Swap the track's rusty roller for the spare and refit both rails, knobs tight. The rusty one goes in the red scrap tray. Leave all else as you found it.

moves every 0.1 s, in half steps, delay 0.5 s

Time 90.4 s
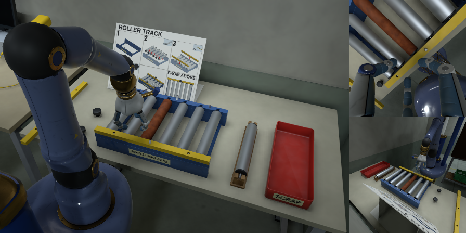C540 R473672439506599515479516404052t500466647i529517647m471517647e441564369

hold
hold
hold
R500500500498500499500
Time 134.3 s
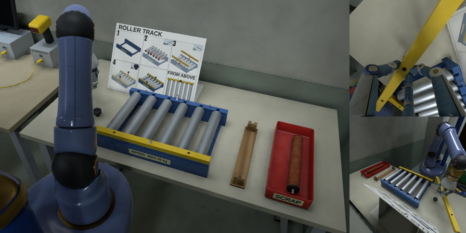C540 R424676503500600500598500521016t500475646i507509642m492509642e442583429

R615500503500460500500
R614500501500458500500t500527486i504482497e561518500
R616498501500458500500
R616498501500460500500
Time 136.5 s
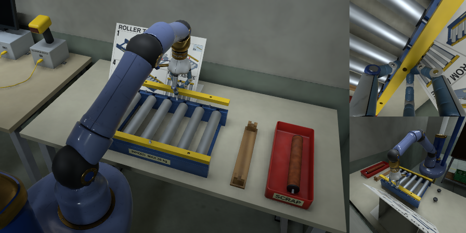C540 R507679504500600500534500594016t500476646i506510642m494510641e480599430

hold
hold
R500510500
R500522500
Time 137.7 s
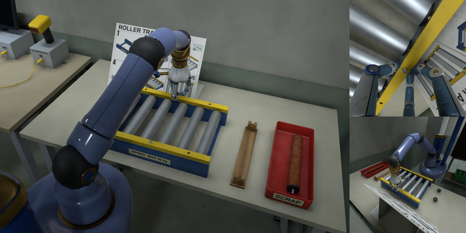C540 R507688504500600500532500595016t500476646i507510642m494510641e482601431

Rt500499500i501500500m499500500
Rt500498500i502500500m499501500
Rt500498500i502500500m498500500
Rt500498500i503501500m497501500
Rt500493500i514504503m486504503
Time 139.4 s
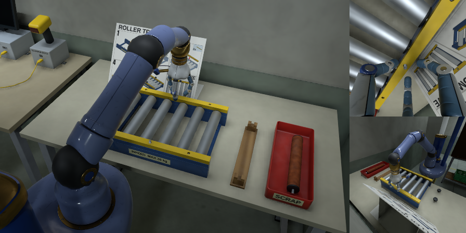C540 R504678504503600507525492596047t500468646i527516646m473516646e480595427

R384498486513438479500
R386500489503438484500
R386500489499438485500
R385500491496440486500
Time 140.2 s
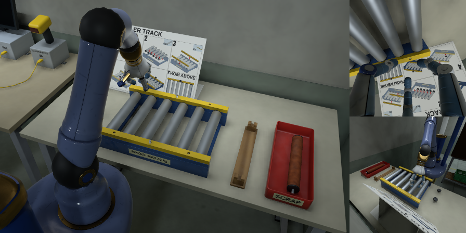C540 R464669500509590543445469578048t500468646i527516646m472516646e460572404

R405554495461444491500
R423570497459450490500
R445578500465460492500
R470572500474470495500
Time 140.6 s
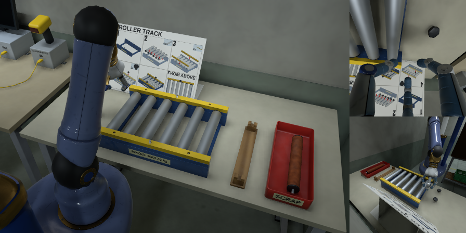C540 R440672498501593536414482549048t500468646i527516646m472516646e458573408

R488556498484480499500
R496538499490490499500
R500518500
hold
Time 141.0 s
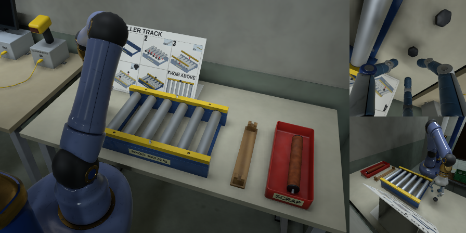C540 R424685497499600509402498517048t500468646i527516646m472516646e459586428

hold
R500500500
hold
hold
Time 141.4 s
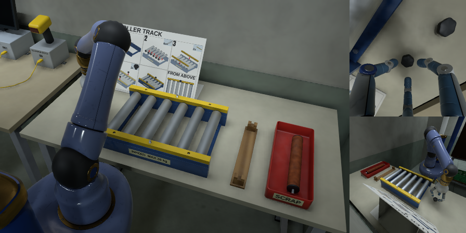C540 R422694496500600499400500508048t500468646i527516646m472516646e459593436

hold
R500512500e507510504
R500526500
R500536500
R498538499t500503500i498499500m501499500
R499532497t500505500i496498500m503498500
R500522500
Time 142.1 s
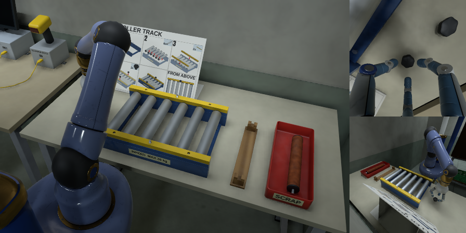C540 R422694497500600500400500508048t500468646i527516646m472516646e459594436

Rt500505500i496498500m503498500
R500502500t500505500i496498500m503498500
Rt500505500i496498500m503498500
Rt500505500i496498500m503498500
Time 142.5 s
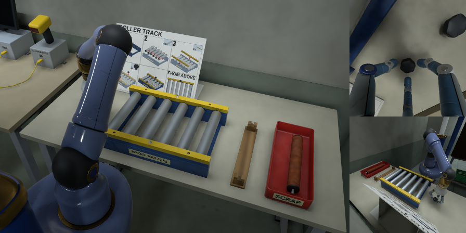C540 R422702496500600500400500508046t500469646i527515646m473516646e459597439

Rt500499500i501500500m503498501
Rt500499500i501500500m503498501
R500496500m504498501
R502480501502498501500t500506498i494496498m504498498
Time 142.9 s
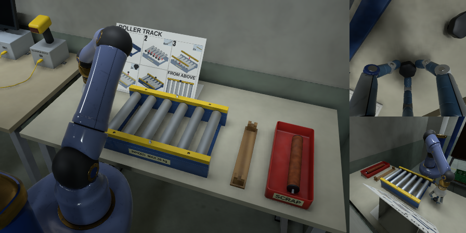C540 R422704496500600500400500508036t500475647i522513646m476514646e459598439

R503456499506496502500t500510497i489494496m508496496
R509428499516494501500t500509497i490494496m507496496
R518408498528490503500t500508497i490494496m508495496
R537402498535486501500i490493496
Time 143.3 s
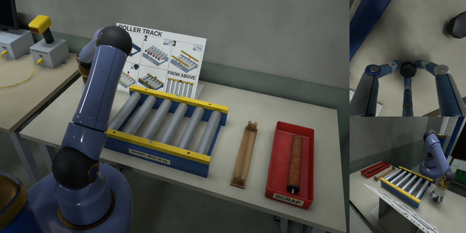C540 R422703496500600500400500508034t500475647i523513647m479512647e459598439

R555406500537484498500t500508497i489493495m509494495
R575422502536484493500i490493496m508495496
R590438503531482489500i489493495
R600454504522482484500
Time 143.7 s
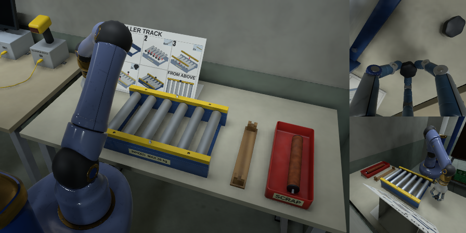C540 R424690497499599512400498503031t500477646i521513647m480512646e461587429

R605468508515482482500
R607482509506484481500t500510496i488492494m510494495e536502476
R611490508500484481500t500511496i487492494m511493495e542510487
R613496509496484480500i486491493m512493494e546516496
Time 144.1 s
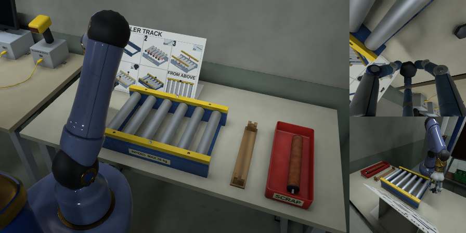C540 R438673498500593536400503491030t500477646i521513646m480512646e463575409

R611498508491482482500e550524502
R611498510482482485500m512493495
R614500511472482490500
R609500514463482498500
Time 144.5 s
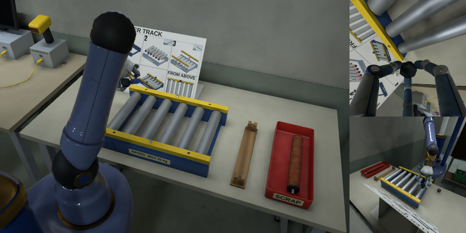C540 R461668499507590542404517479030t500478646i521513646m480511646e469574402

R603502514458482505500
R587506511459484509500
R570510507465488511500
R540514505476492509500
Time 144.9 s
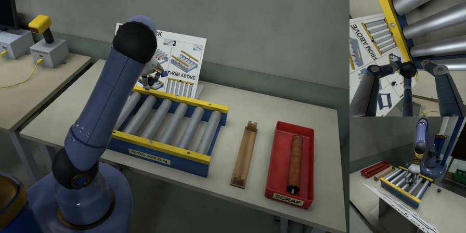C540 R487668501510595529410521462030t500478647i520513646m480511646e482582405

R518516502488496504500
R506512502
R500504500t500508497i490494496m507496497
hold
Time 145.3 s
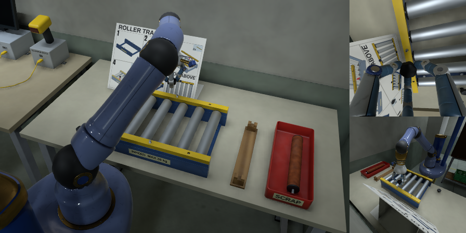C540 R504669502501600503414503449030t500478647i520513646m480511646e491598419

hold
Rm508496497
R500500500
hold
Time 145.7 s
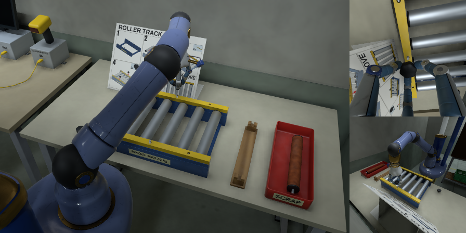C540 R505671502500600500415500448030t500477647i520513646m480511646e492603423

hold
R502514501
R502530501
R502538501
R500536500
R500530500
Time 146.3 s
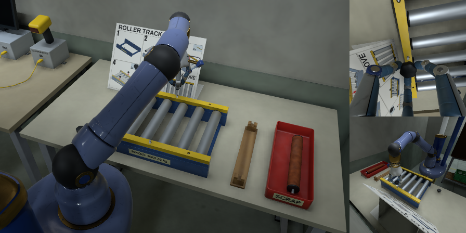C540 R505671502500600500415500448031t500478647i520513646m480512646e492603423

R500522500
R500510500
hold
Rt499509496i489492495m509496496
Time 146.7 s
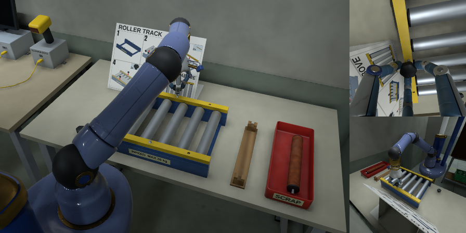C540 R506678503500600500415500448031t500478647i520513646m480512646e493605423

Rt499510495i488491494m511495495
R500502500500506500500t499514493i483488491m516492492
R500502500500544500500t499524487i472481481m527485483e499500502
R500502500500586500500t499531482i463477472m535480474
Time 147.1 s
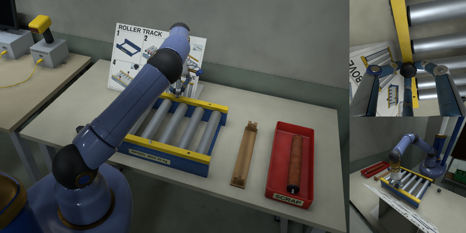C540 R506681503500600500415500448030t500478646i520513646m480512646e494605423

R501502498500608500500t499531481i463478471
R501502498500612500500
R499502497500612500500
R499502497498612499500t499530482
R499502497498612499500
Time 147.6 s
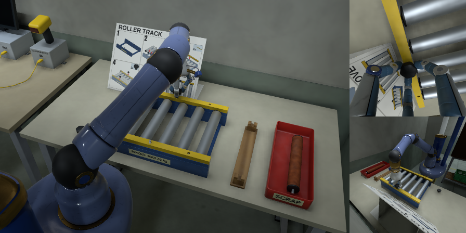C540 R506681503500600500401500485028t500479646i520512646m482512645e493605424

R499502497500610500500e485490506
R497502497500612500500
R497502497500612500500
R496502499498612499500
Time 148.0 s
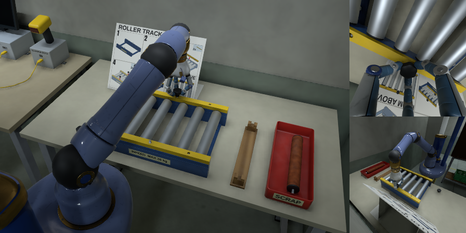C540 R506681502501600500421501561028t500479645i520513645m481512645e489601425

R496502499498612499500
R496502499500612500500
R496502499500612500500
R496502499498610499500e484496509
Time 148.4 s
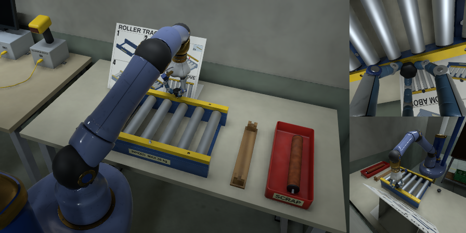C540 R506681502500600500479500598028t500479645i520513645m481512645e485599426

R496502501498612499500
R496502501500612500500
R497502501500612500500
R497504501498610499500
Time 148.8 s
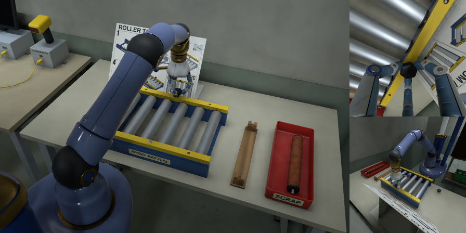C540 R506681502500600501556500583028t500480645i520513646m481512645e480597428

R497504501498612499500
R497504501500612500500
R497504501500612500500
R499504502498612499500
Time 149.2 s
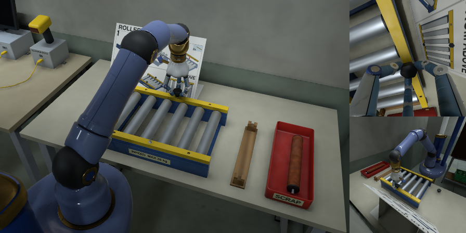C540 R505681502500600501598500517028t500480645i520513646m481512645e476596430

R499504502498606499500t499523487i470482480m527484483e486504510
R500504500498586499500t500508497i489493496m510494496
R500504500500560500500t500499500i500500501m500500501
R500504500500530500500t500499500i501501500m499501500
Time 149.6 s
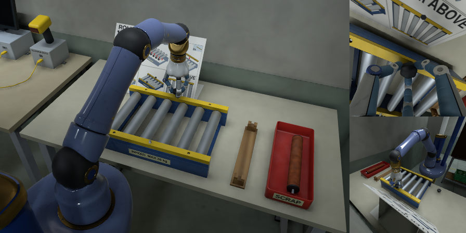C540 R505681502500600501581500441028t500480645i520513646m482512645e471595432

R500504500500502500500t500499500i501501500m499501500
R500504500499456502500t500498499i501501499m498501499
R500502500499412502500t500495500i503502500m496502500
R500500500500388500500t500493500i504501500m495502500
